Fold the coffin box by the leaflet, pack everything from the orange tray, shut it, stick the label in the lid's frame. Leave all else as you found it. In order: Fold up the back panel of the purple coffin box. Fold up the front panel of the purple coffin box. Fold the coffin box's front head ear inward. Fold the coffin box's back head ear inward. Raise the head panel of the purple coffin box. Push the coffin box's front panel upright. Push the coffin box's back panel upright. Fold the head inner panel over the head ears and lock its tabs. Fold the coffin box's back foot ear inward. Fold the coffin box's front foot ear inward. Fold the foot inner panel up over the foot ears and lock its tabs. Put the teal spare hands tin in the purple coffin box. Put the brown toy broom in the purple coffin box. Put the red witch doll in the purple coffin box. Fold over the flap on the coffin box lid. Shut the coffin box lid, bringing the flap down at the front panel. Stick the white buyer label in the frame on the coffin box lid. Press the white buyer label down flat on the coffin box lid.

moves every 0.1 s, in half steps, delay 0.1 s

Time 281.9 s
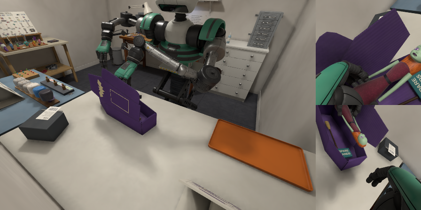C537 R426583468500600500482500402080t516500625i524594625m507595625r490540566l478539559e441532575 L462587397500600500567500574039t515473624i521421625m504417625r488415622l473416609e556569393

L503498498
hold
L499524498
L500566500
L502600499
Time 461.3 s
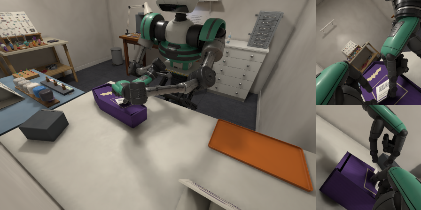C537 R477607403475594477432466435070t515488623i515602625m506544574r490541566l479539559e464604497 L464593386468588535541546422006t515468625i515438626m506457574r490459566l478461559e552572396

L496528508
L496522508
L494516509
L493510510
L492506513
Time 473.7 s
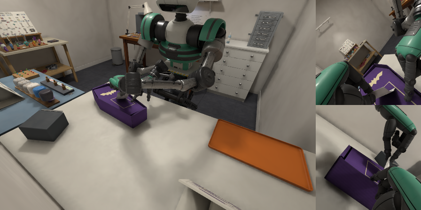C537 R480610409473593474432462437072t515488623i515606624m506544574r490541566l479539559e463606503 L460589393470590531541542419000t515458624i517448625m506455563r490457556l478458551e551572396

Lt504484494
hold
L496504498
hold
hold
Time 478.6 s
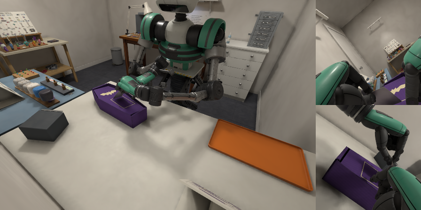C537 R480605412475594477431466436071t515488623i515603625m506544574r490541566l479539559e463605502 L460588396440569541555573459000t515458624i517449625m506455563r490457556l478458551e570591404

R484496522 L502506499500500497500
R481498522 L502510499
R480498520 L502510499499498498500
R479498518 L503510498498498497500
R479498518e480496520 L505510496
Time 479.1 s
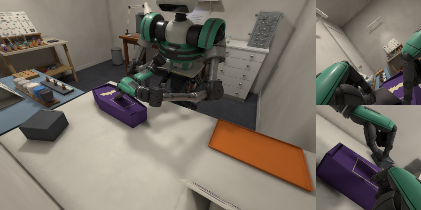C537 R475604418475594477431466436071t515488623i515603625m506544574r490541566l479539559e460605507 L461590396441570540557571459000t515458624i517449625m506455563r490457556l478458551e571592404

R480498517 L505510494496500495500
R478498514 L505510494494500495500
R478498507 L505508494494500495500
R478498501 L505510496496500495500
R481498494 L504512495496498495500
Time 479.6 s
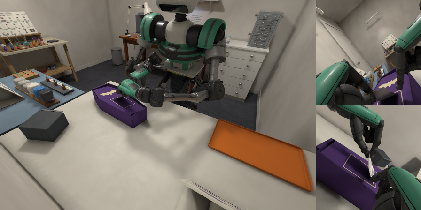C537 R471604420475594477431466436071t515488623i515603625m506544574r490541566l479539559e456604511 L462592394443573538559568457000t515458624i517449625m506455563r490457556l478458551e572591403

R481496492 L504512495496498495500
R483498490 L504512495496500495500
R486498491 L505512496496500495500
R491498494
hold
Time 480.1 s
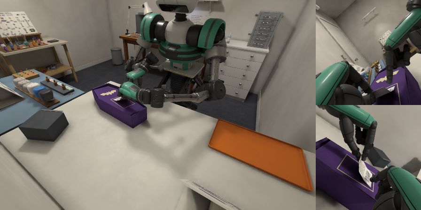C537 R466603418475594477431466436071t515488623i515603625m506544574r490541566l479539559e455604511 L463595393446577535562564455000t515458624i517449625m506455563r490457556l478458551e573590403

L500500500
hold
hold
R495504494 L500502500
R489508486 L500506500499500498500
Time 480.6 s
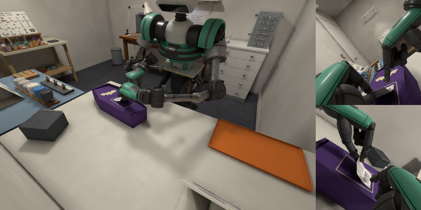C537 R466603418475594477431466436071t515488623i515603625m506544574r490541566l479539559e455604511 L463596393446577535562564455000t515458624i517449625m506455563r490457556l478458551e573590403

R487510482 L502510499498500497500
R488510481 L500510497496500498500
R491510484 L500508497
R493512490 L500508500499500498500
R496512495
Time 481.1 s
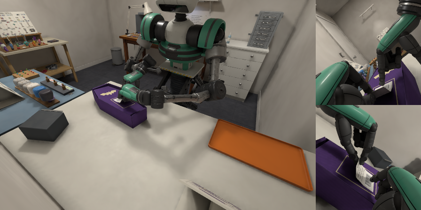C537 R463606414475594477431466436071t515488623i515603625m506544574r490541566l479539559e455604510 L463598392447578533563562454000t515458624i517449625m506455563r490457556l478458551e573590403

R498512497 L500502500499500498500
R499512498 Lt505483493
R500512500i500504499
R500514500e495498504
R500514500i500503499 L500500500
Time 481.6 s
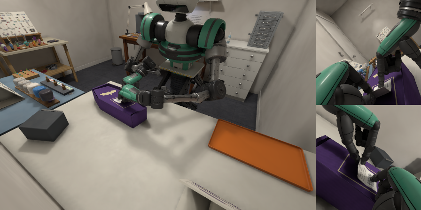C537 R463609413475594476432465436073t515488623i515607623m506544574r490541566l479539559e455604511 L463598392448579533564561454000t516458624i517448625m506455563r490457556l478458551e573590403

R497512500
Ri501499501
Ri501497501
Ri501496502
Ri501495502
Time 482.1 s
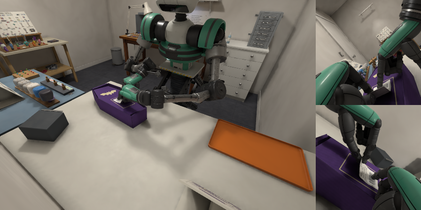C537 R463609413474593475432464436074t515487623i515609622m506544574r490541566l479539559e454603512 L463598392448579533564561454000t516458624i517448625m506455563r490457556l478458551e573590403

hold
Ri501494502
R500502500i501493503 L499502498
R500494500 L499504498499500498500
R502486496505502496500i501493503 L499506498498500497500
R507480492507500492500 L499504498496498495500
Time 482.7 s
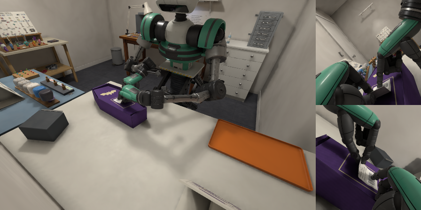C537 R463608413474594476432465436073t515488623i516606624m506544574r490541566l479539559e454603510 L463599392449579532564561453000t516458624i517449625m506455563r490457556l478458551e573590403

R513478488510500490500i500496501
R517482482510500487500i499502499 L500500500
R520490483512500489500i499505498
R516500485510500490500
R511508492
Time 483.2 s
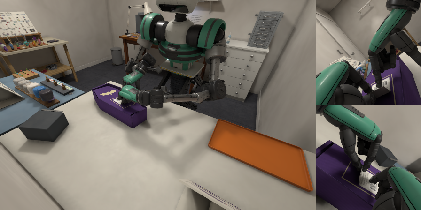C537 R467605410483597484429477434070t515488623i515601625m506544574r490541566l479539559e458603501 L463600392450581531566559453000t516458624i517449625m506455563r490457556l478458551e573590402

R506512498502500496500
R504514502i500505498
R502516503
R501518504i501504499
hold
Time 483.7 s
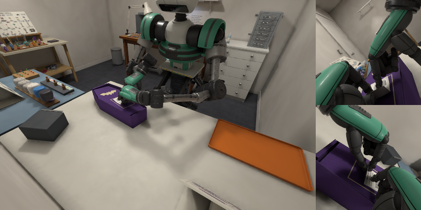C537 R469607410484598485429478434073t515488623i514606623m506544574r490541566l479539559e459604502 L463600392450581531566559453000t516458624i517449625m506455563r490457556l478458551e573590403

R498512501
hold
Ri501498501
Ri502498501 Lt503487495i502513495
Ri502497501 Lt501496499i501504499
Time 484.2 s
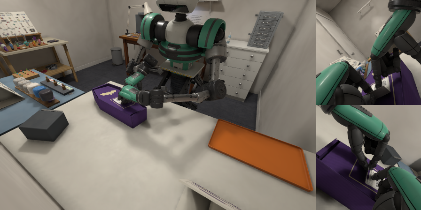C537 R469607410484597484429478434074t515488623i515608623m506544574r490541566l479539559e459604502 L463600392450581531566559453000t516458624i517449625m506455563r490457556l478458551e573590402

L502496499t500501500i500499500
Li500499500
Ri502496502 L500496497t500502500i499498500
L502496496t501501500i500497500
Ri501495502 L502494496t501505500i499494500m500500502r500501501l500501501
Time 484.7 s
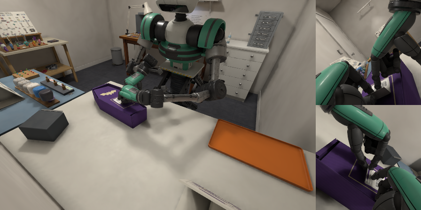C537 R469607410484597484429478434074t515488623i516608623m506544574r490541566l479539559e459604502 L463599392450581531566559453000t515462625i517447626m506455563r490457556l478458551e573590402

Ri501494502 L505496494t501508499i499492500r500503503l500500503
L507496492m500501507r500502506l501502505
Ri501494502 L510496490t501505498i499496500m500501504r500500505l500501503
Ri499493502 L513496490i499498500m500501507r500500503l501503504
L513496488t501501499m500500505r500500502
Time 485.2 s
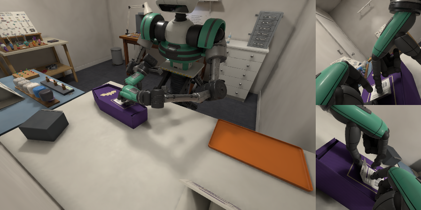C537 R469607410484597484429477433073t515488623i518608623m506544574r490541566l479539559e459604502 L464599391450581531566559453009t515472624i516438626m506457569r490459562l478460556e574590402

Ri498492502 L513494488m500500505r500500502l501501503
Ri497492502 L514492485499500498500t500499500r500500502
L516490485t500498500r500500502
Ri496492502 L517488482t500497500r500500502
Ri496492502 L516488485t499497500l500500501
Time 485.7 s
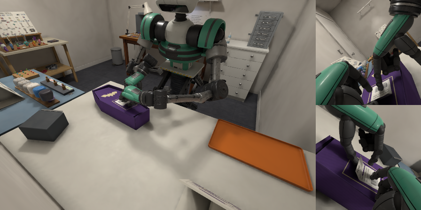C537 R469607410484597484429477433073t515488623i518607623m506544574r490541566l479539559e459604502 L467598388450581531566559453009t516472624i515438626m507457574r490460565l479461559e575589401

Ri496491502 L512490489t499496500
Ri497489503
Ri497488503 L502496496
Ri498487503 Lt500499500
Ri499486503 Lt500501500
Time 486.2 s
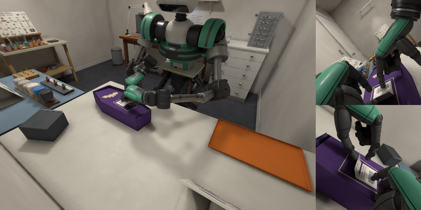C537 R469607409484597484429477433072t515488623i514606623m506544574r490541566l479539559e459604502 L469597387450581531566559453005t515468624i515438626m507457574r490460566l479461560e576588401

Ri499486503
hold
Ri500487503 L497500500
hold
hold
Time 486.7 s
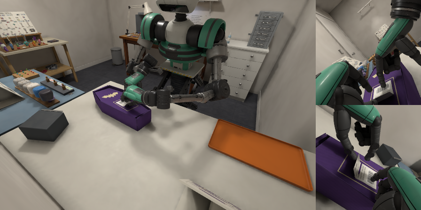C537 R469607409484597484429477433071t515488623i514604624m506544574r490541566l479539559e459604502 L469597387450581531566559453006t515469624i515438626m507457574r490460566l479461560e576588401

hold
Ri500487503
hold
hold
hold
Ri500487503
hold
hold
hold
hold
hold
hold
hold
hold
hold
Ri500487503
Ri501487503
hold
hold
hold
hold
hold
hold
hold
hold
Ri500487503
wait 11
Ri499487503
hold
hold
hold
hold
hold
hold
Ri500487503
hold
hold
hold
